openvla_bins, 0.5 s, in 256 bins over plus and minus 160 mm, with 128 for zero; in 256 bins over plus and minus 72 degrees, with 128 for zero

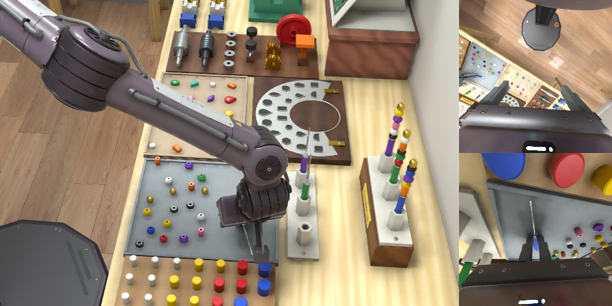R 24 121 1184, -14 26 96, -97 14 -18, 12. L -288 -400 1146, -2 72 69, -42 -63 65, 110. Base. Camera 922, 2 -72 -69

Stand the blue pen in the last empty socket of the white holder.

129 119 118 123 129 123 19 128 128 128 128 128 128 255 128 128 128
